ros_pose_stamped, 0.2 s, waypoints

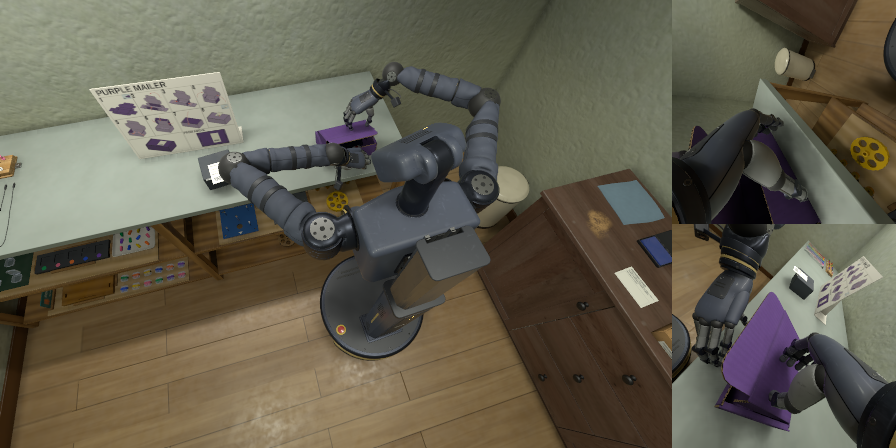R 542 -63 930, 0 0 -100, 7 100 0, 48, tips 15 15 124, 21 78 125, 4 78 125, -13 79 121, -27 81 109. L 433 2 833, 50 0 -87, 18 98 11, 96, tips 15 12 123, 21 -106 124, 4 -106 125, -13 -107 121, -29 -104 103. Base. Camera -241 304 1810, 41 -15 -90, -31 -95 2
right_pose: {position: {x: 0.5419, y: -0.0635, z: 0.9301}, orientation: {x: -0.035, y: -0.999, z: -0.002, w: 0.000}}
right_gripper: {position: 0.0480}
right_thumb: {thumb_x: 0.0146, thumb_y: 0.0152, thumb_z: 0.1242}
right_index: {index_x: 0.0211, index_y: 0.0780, index_z: 0.1254}
right_middle: {middle_x: 0.0041, middle_y: 0.0785, middle_z: 0.1255}
right_ring: {ring_x: -0.0127, ring_y: 0.0788, ring_z: 0.1213}
right_little: {little_x: -0.0271, little_y: 0.0810, little_z: 0.1094}
left_pose: {position: {x: 0.4331, y: 0.0019, z: 0.8328}, orientation: {x: 0.103, y: 0.961, z: 0.028, w: 0.256}}
left_gripper: {position: 0.0960}
left_thumb: {thumb_x: 0.0151, thumb_y: 0.0121, thumb_z: 0.1229}
left_index: {index_x: 0.0208, index_y: -0.1057, index_z: 0.1242}
left_middle: {middle_x: 0.0041, middle_y: -0.1062, middle_z: 0.1253}
left_ring: {ring_x: -0.0127, ring_y: -0.1067, ring_z: 0.1215}
left_little: {little_x: -0.0291, little_y: -0.1040, little_z: 0.1026}
base: {forward: 0.0000, left: 0.0000, turn_left: 0.000}

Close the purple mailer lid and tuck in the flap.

right_pose: {position: {x: 0.5401, y: -0.0635, z: 0.9136}, orientation: {x: -0.035, y: -0.999, z: -0.001, w: 0.000}}
right_gripper: {position: 0.0477}
right_thumb: {thumb_x: 0.0147, thumb_y: 0.0151, thumb_z: 0.1242}
right_index: {index_x: 0.0209, index_y: 0.0774, index_z: 0.1255}
right_middle: {middle_x: 0.0041, middle_y: 0.0779, middle_z: 0.1254}
right_ring: {ring_x: -0.0126, ring_y: 0.0784, ring_z: 0.1213}
right_little: {little_x: -0.0271, little_y: 0.0807, little_z: 0.1094}
left_pose: {position: {x: 0.3970, y: 0.0074, z: 0.8530}, orientation: {x: 0.089, y: 0.970, z: 0.026, w: 0.225}}
left_thumb: {thumb_x: 0.0152, thumb_y: 0.0118, thumb_z: 0.1227}
left_index: {index_x: 0.0208, index_y: -0.1058, index_z: 0.1236}
left_middle: {middle_x: 0.0039, middle_y: -0.1061, middle_z: 0.1252}
left_ring: {ring_x: -0.0126, ring_y: -0.1070, ring_z: 0.1217}
left_little: {little_x: -0.0285, little_y: -0.1047, little_z: 0.1024}
base: {forward: 0.0001, left: 0.0000, turn_left: 0.000}
